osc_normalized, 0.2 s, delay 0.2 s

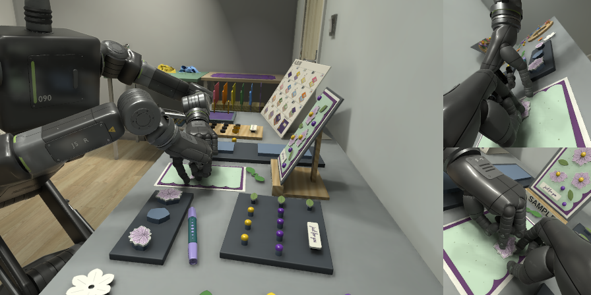R 544 33 20, -15 22 -96, 60 80 9, 4, tips 15 33 124, 15 61 126, 6 44 74, -9 41 66, -22 39 59. L 528 63 20, 31 -36 -88, -57 66 -48, 0, tips 21 -44 80, 17 -48 125, 6 -44 74, -10 -40 66, -22 -39 60. Base. Camera 956 -508 325, -50 80 -32, 84 54 3

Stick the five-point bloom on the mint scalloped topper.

[0.000, 0.000, 0.000, 0.000, 0.000, 0.000, 0.91, 0.000, 0.000, 0.000, 0.000, 0.000, 0.000, 0.000, 0.000, 0.000, 0.000, 0.000, 0.000, 0.000, 0.000, 0.000, 0.000, 0.000, 0.000, 0.000, 0.000, 0.000, 1.00, 0.000, 0.000, 0.000, 0.000, 0.000, 0.000, 0.000, 0.000, 0.000, 0.000, 0.000, 0.000, 0.000, 0.000, 0.000, 0.000, 0.000, 0.000]
